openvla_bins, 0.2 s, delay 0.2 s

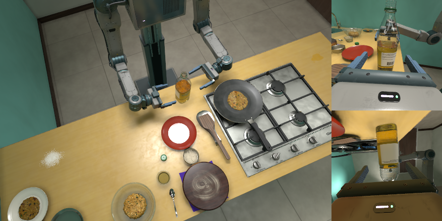R 22 -95 1178, 89 -27 36, -41 -82 40, 110. L 178 -178 1202, -87 50 -6, -48 -79 38, 110. Camera 1167, -4 -41 -91

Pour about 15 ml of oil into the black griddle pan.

126 155 121 114 105 135 176 110 138 126 128 126 125 255
